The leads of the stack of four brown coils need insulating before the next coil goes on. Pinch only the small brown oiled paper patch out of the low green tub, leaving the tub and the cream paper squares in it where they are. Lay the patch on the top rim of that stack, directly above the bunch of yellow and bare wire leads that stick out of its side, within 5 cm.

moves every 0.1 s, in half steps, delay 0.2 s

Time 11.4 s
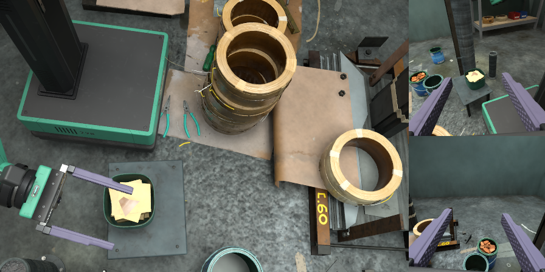C569 R478663278595515474473505404080e402640361 L505686420462531413408498539080e460647494

hold
R500502500 L499502501
R500510500e500512500 L499512501e500512500
R499522501e500526500 L500524500e500526500
R499534501e499536501 L500534500e500538500
R500544500e500542500 L500542500e500542500
R500552500e504546498 L500552500e501544499
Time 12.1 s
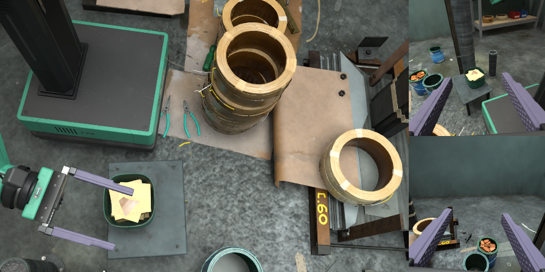C569 R478668278595515474473505404080e402645361 L505691420462531413408498539080e460652494

R500550500e503546500 L500550500e501544496
R499544501e501542501 L500544500e499542499
R499540501e500540500 L499540501e500540500
R499538501e500540500 L499538501e499540501
R500538500e500540500 L500538500e499540501
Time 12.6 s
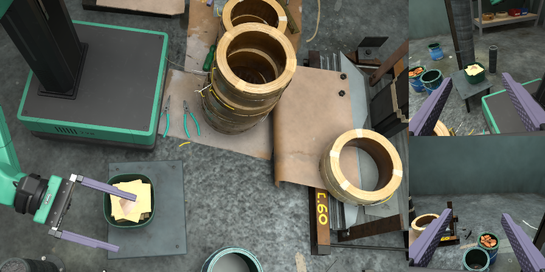C569 R478681278595515474473505404080e402657361 L505704420462531413408498539080e460664493

R500540500e500540500 L500540500e500540500
R500538500e500540500 L500538500e500540500
R499538501e500540500 L500538500e500540500
R499538501e499540501 L499538501e499540501
R500540500e500540500 L499542501e500542500
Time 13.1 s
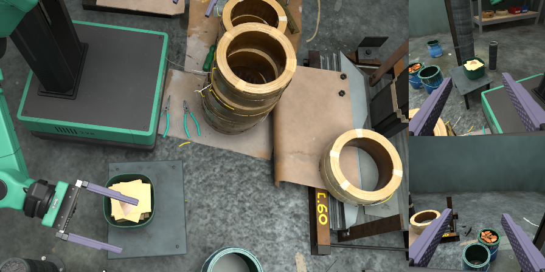C569 R478692278595515474473505404080e402668361 L505715420462531413408498539080e460675494

R500538500e499540499 L500538500e500540500
R500538500e500540500 L500538500e500540500
R499538501e500540500 L500540500e500540500
R499536501e499540501 L499538501e499540501
R500530500e496538502 L500530500e499540504
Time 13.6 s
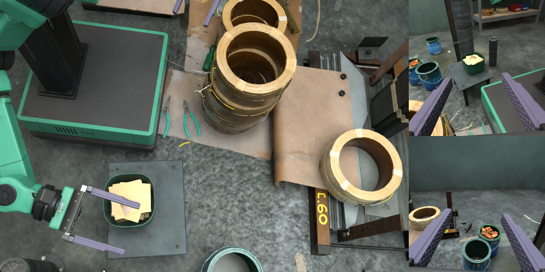C569 R478703278595515474473505404080e402679361 L505726420462531413408498539080e460686494

R500518500e494528500 L500518500e499530504
hold
R499500501
hold
hold
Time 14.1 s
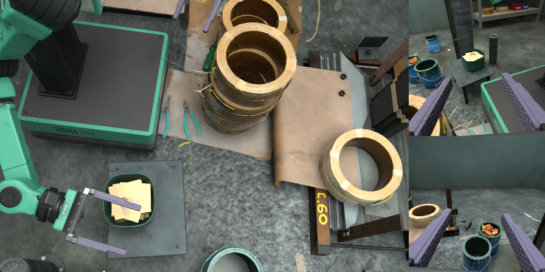C569 R478707278595515474473505404080e401684361 L505731420462531413408498539080e460692494

R499504501499498501495
R496520507496492507500 L500500503
R492540514495482514490 L500498506
R488564524492472526500 L500498508
R481582532488464533491 L500496511
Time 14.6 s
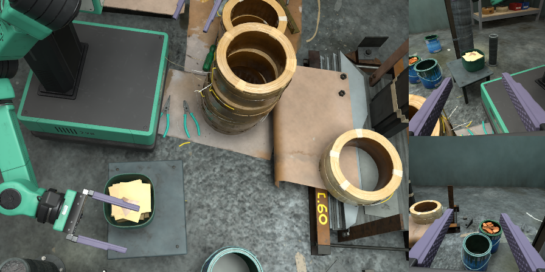C569 R477712279596519480480501402065e401684359 L505731420462531413408498539080e460692494

R477592533488460536500 L500496517
R475592532487460537490 L502494518
R475592534487460537500 L502494518
R474592533487460537491 L502494521
R472592532487460537500 L502494524
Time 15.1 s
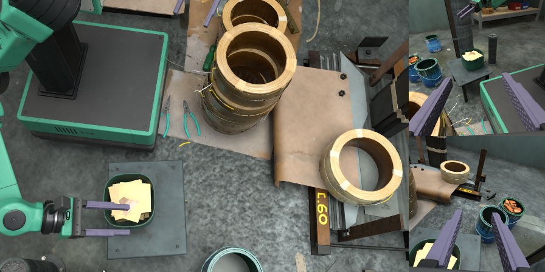C569 R472736288587549509517489402046e400679346 L506729424462531413408498539080e459690496

R472592532487460537490 L502492524
R472590529487460537500 L500492523
R475590526485460539497 L500494523
R479592524485460539500 L502494521
R484590523487462537500 L502494518
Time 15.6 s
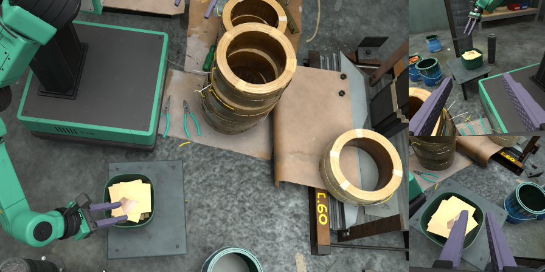C569 R465761296558576530556490417024e405677334 L506728431463531413408498539080e459689499

R490574516488468530500 L502494516
R495556509492476523500 L500496514
R499538507496486513500 L499498510
R502524504 L499498507
R503512503499500501500
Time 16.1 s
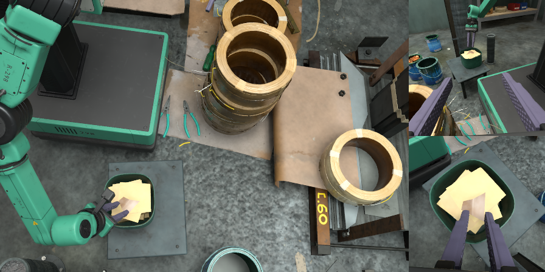C569 R462780300529589535576500435024e417680327 L507727435463531413408498539080e459687501

hold
hold
hold
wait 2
R503502511
R508506521
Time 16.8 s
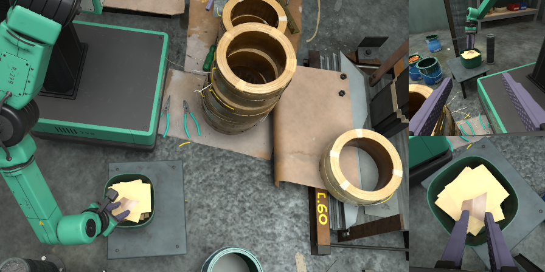C569 R463782301529590534576500436024e418681327 L507726435462531413408498539080e459687501

R512512525
R512516522500498500500
R507518515
R502516507
R500512503
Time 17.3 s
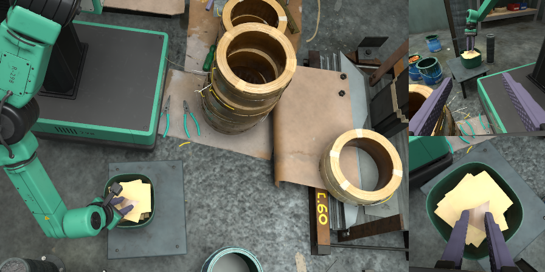C569 R465785306528590535577500436024e419683329 L507726435462531413408498539080e459687501

R500506500
R500504500
R500504500
hold
hold
